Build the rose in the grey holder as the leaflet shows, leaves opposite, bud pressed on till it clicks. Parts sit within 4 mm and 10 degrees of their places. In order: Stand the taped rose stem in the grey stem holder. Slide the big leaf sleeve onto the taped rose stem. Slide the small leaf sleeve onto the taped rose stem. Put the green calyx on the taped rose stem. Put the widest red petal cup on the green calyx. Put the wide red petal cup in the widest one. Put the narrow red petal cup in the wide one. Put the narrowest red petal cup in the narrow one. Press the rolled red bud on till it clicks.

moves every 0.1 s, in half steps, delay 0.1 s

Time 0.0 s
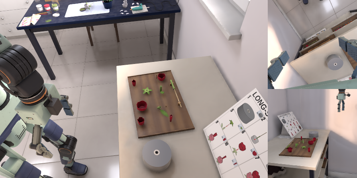C547 R432633329501600499520500598138e364519364

hold
B504502500
B515508500
B529515500
B541521500
B546524500
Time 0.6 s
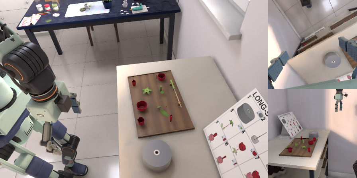C547 R441633332501600499520500598138e371519366

B545523500
B539520500
B527514501
B512506501
hold
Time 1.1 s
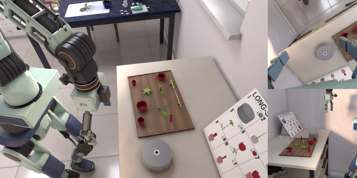C547 R464633338500600499520501598138e395519372

hold
hold
hold
hold
hold
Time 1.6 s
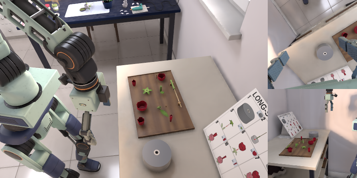C547 R463633338501600499520500598138e395519372

R505502503503504500497
R511506509504506502487
R524512519507510502500
R539518530511516501483
R553526544513520502500
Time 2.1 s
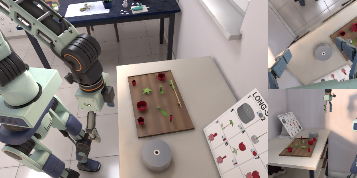C547 R467635341500600504527496596124e398520371

R563530554515524503473
R569530559517524504500
R571530561518526506473
R573532564518528506500
R573532564518528506474
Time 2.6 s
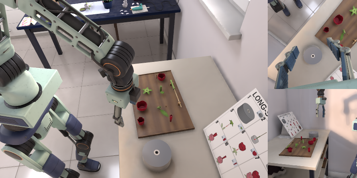C547 R486643356497598519549484586080e415527365

R572532565516526507500
R572530565516526507472
R570530564516528507500
R570530564516528507473
R570530564515528508500
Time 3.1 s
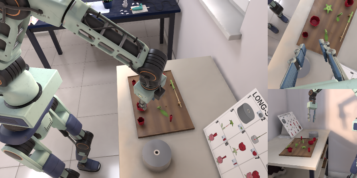C547 R505652374496594535570477567040e433539363

R572528565515530508480
R570528566516530510500
R569530565516528510500
R570532566518528511500
R567532566516530513500
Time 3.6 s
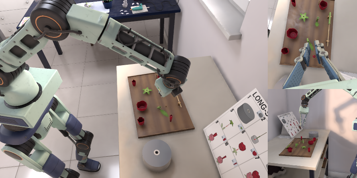C547 R525660392498587550588478543016e448555365

R563532564516528513500
R556530560516526513500
R544530549515524511500
R531526539512518508500
R518520524508512506500
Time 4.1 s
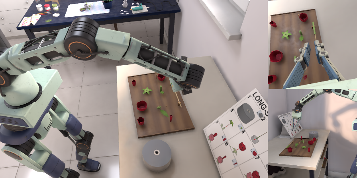C547 R539669408500579562597486518016e460575369

R508514512505508503500
R504508505
R500502500500502500500
hold
R500500500
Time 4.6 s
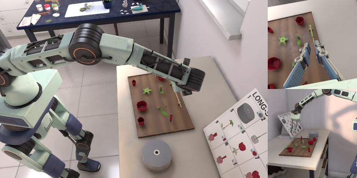C547 R541672411501577564599489513016e462580369

hold
R501508504499500498500
R502518511496500498500
R504536523494500500500
R506552532494500500500
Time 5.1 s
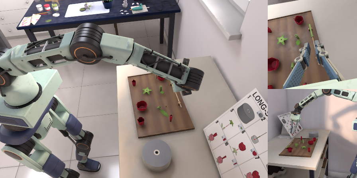C547 R541674413501578563598488513016e462580370

R503560534
R499558533497500500500
R500542524
R500526516
R500512506
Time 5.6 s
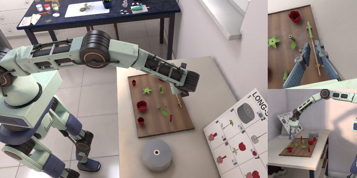C547 R542688421501580560598489514016e465589376

hold
hold
R500504503
R500512506
R501522510
R502530514
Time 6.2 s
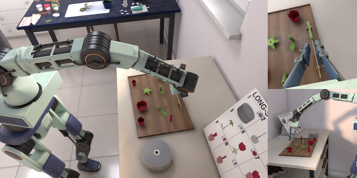C547 R542690422501580561598488513016e465591376

R502532517
R500528516
R499522511
R501514507
R500508503
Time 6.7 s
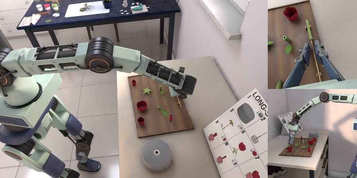C547 R542698426501580561598489513016e466597379

hold
hold
hold
R500500500500498500484
hold
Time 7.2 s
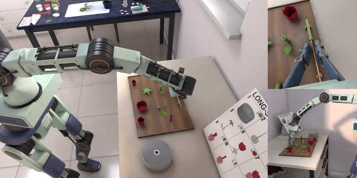C547 R542699426501580561598488514016e466598379

R500500500500500500500
hold
hold
hold
hold
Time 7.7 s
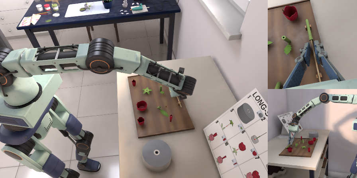C547 R542699426501580561598488514009e466598379

hold
hold
hold
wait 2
R500490500
R499476498498500501500
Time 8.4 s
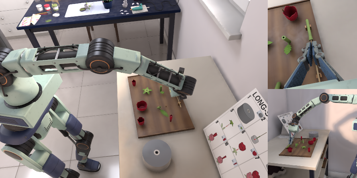C547 R542699426501580561598488514003e466598379

R497460490487502500500
R490452477474502501500
R484446453462502501500
R474450433453502503500
R468454420447504503500
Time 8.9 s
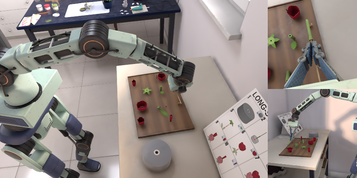C547 R540688420502589546599491514003e463582384

R464458415444506503500
R461462415446506502500
R457464413449504502500
R454466413449504502500
R454468413449506502500
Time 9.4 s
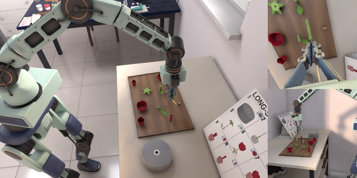C547 R530676398502600500599498511003e453561400

R453470414450504500500
R451472413452504499500
R449474412451506498500
R447478414452506499500
R448480415452504499500
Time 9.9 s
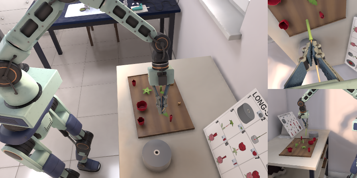C547 R516668374502590457600500506003e443555416

R451482418452504499500
R459486430456504498500
R469492442463502497500
R485498461473502499500
R493504477482502500500
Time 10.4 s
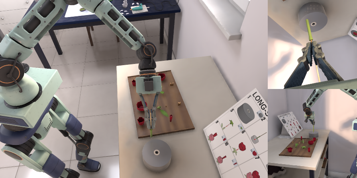C547 R504664354502567426600500503003e439564433

hold
R500502497497498500500
hold
R500500500
hold
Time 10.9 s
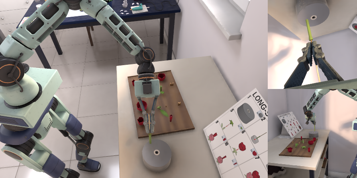C547 R504664351502560420600500502003e439569436

R508502493
R514506483
R523512472
R529516467501500502500
R523516475
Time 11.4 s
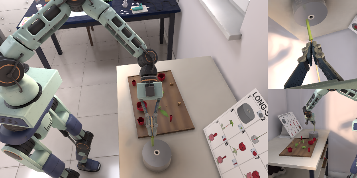C547 R507666347501560420600500502003e442571434

R511516485
R502510496
R500504500
hold
hold
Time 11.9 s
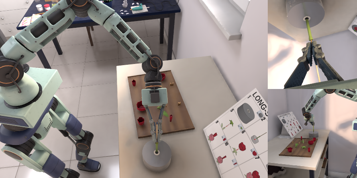C547 R510669343501561420600501502003e446574431

R500502500
R500504500
R500508500
R500510500
R502510499
R502510499
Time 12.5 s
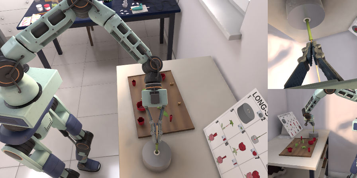C547 R510671343501561420600501502003e446575431

R500512500
R498512501
R500510500
R500510500
R500510500
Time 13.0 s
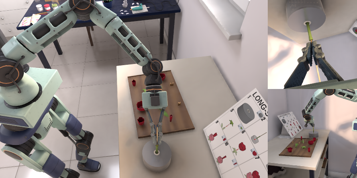C547 R510674343501561420600501502003e447578431

R500510500
R500510500
R500510500
R500510500
R500510500
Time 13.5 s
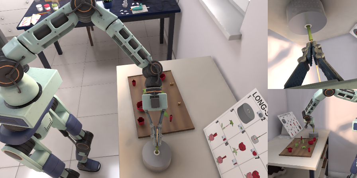C547 R510676343501561420600501502003e448580431

R500510500
R500510500
R500512500
R500510500
R500510500
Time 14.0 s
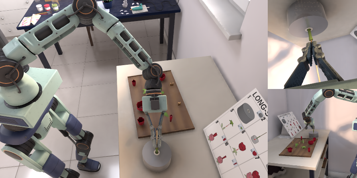C547 R510680343501561420600501502003e449582432

R500508500
R500508500
hold
hold
hold
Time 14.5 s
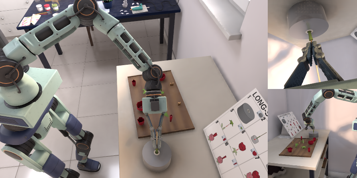C547 R510681343501561420600501502003e449583432

R500500500500500500518
hold
hold
hold
hold
hold
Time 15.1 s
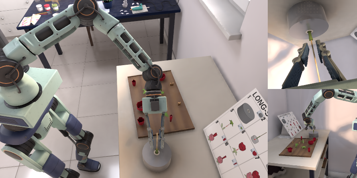C547 R510681343501561420600501502024e449583432

R501496510
R500492524
R500486540
R499484551504502499500
R502484561515512493500
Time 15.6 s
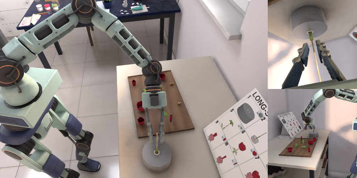C547 R510679350501561421600501502024e447582434

R506486569528520487500
R509492566537528484500
R510496560539534485503
R510498552539536485500
R511500546541538486500
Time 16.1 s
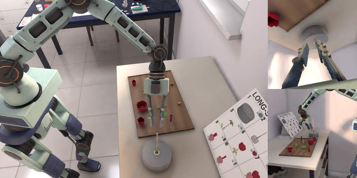C547 R512676367494581442597491477027e446570428

R510500539541538486500
R509502535539538487500
R507502533539538487500
R505502530539540487500
R504502526539540487500
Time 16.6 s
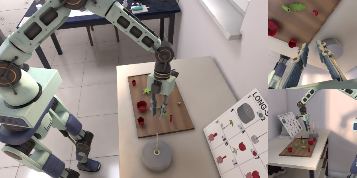C547 R514677377492597478581494442027e449561412

R502502524541538489500
R503504521539538490500
R504502520539538490500
R501504520540538492500
R500504518542538493500
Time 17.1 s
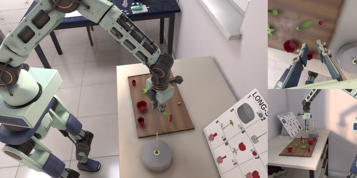C547 R515677384500599516555513417027e449554396

R499506517543538495500
R499508514543536495500
R499510514541532499500
R499512514538528501500
R499512511531520502500
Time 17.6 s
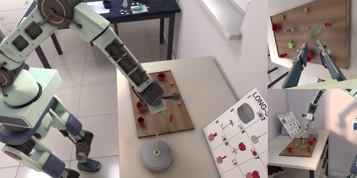C547 R515679388515585550527545415027e450554377

R498510507520512502500
R500506503508506501500
hold
hold
hold
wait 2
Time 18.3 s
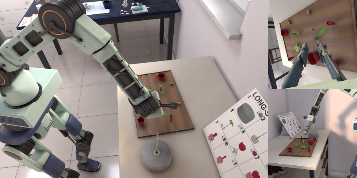C547 R514681390518579559519556419027e451558369

hold
R500502500
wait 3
R500504503500498500500
R501512507501496502500
R506526513503494500500
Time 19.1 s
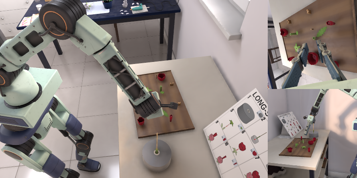C547 R514682390518579559520556420027e451558369

R508536519503490500500
R510544523504490499500
R511548528504490499500
R508542525503494500500
R504532523
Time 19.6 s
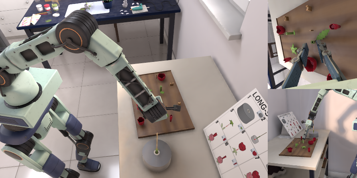C547 R517693396512577563527559424027e457569369

R503522519
R500516513
R500508506
hold
hold
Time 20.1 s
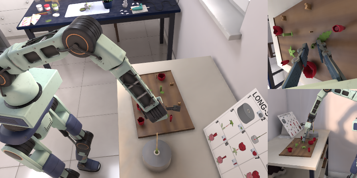C547 R517698400512577563527559424027e459573370

hold
R500500500500500500481
hold
hold
hold
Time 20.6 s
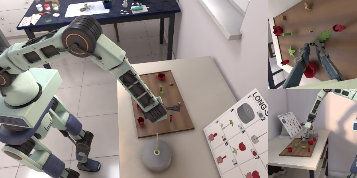C547 R517698400512577563527559424012e459573370

R500502500
hold
R500502500500500500497
hold
hold
R501502502501500502500
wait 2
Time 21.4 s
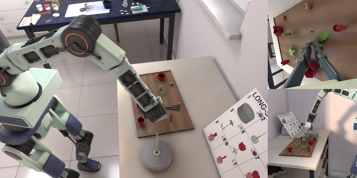C547 R517698400512577563527559424010e459573370

R500492500
R499478498498500501500
R493460495491504502500
R487446488485510505500
R478432471478514505500
R471426457474518507500
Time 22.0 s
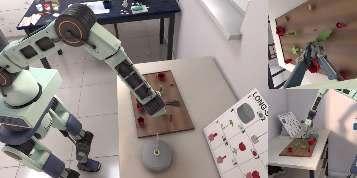C547 R516690398513580558523554419010e455564374

R467424444473520505500
R468428435473520505500
R470432428474520504500
R472436424474520501500
R475438421476520500500
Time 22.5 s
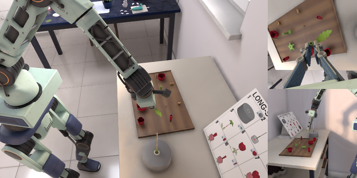C547 R507669382519592534505533406010e439541383

R477440417476520500500
R480444415477520498500
R484446414479520494500
R488450413479518491500
R494452413479518491500
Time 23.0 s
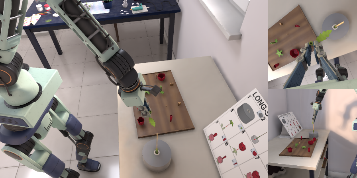C547 R501653360527596510487514402010e424530387

R499460425484516493500
R505472441486514493500
R510484460489510496500
R511492480493506498500
R508498493496504498500
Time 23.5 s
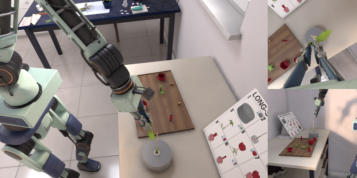C547 R501643342534594492474501404010e418527388

hold
hold
hold
R504502499499498498500
R510502499498494494500
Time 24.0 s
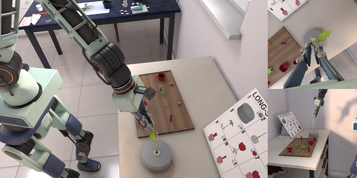C547 R502643341534593490472500404010e419527389

R517502498498490491500
R520502496497490490500
R517508496498492491500
R507512499499496496500
R502508499
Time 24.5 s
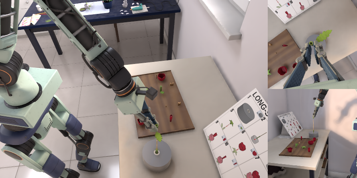C547 R506644340541591490479499402010e419527385

hold
hold
R500502500
R500506500
R500508500
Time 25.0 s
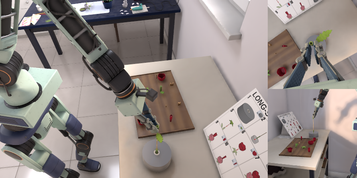C547 R506646340542590490479499402010e420527385

R500508500
R500510500
R500510500
R500510500
R500508500
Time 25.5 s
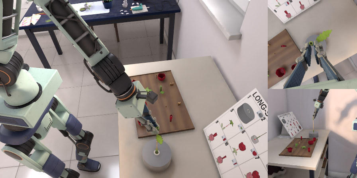C547 R506648340542590490479499402010e421528384

R500508500
R500508500
R501506502
hold
R500500500
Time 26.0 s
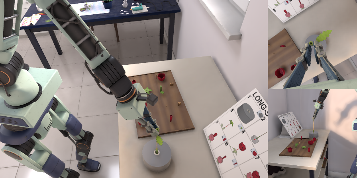C547 R506650340542590490479499402010e422529383

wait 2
R500510500
R500522500
R499540498502500499500
R500552500
R500556500
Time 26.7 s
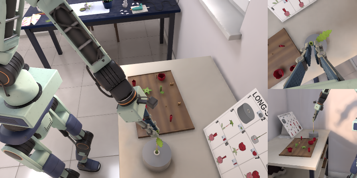C547 R506655340542590491479499402010e425530381

R498560501
R497558500
R499556498
R500548500
R500540500
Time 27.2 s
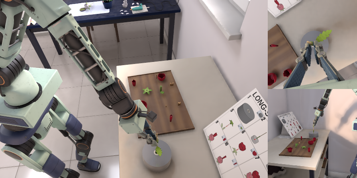C547 R506671340542590491479499402010e431536369

R500528500
R500518500
R500510500
hold
hold
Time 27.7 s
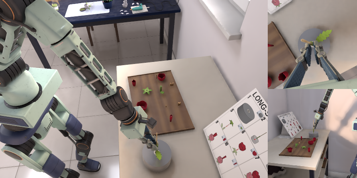C547 R506679340542590491479499402010e433541358

hold
hold
R500500500499500498516
hold
hold
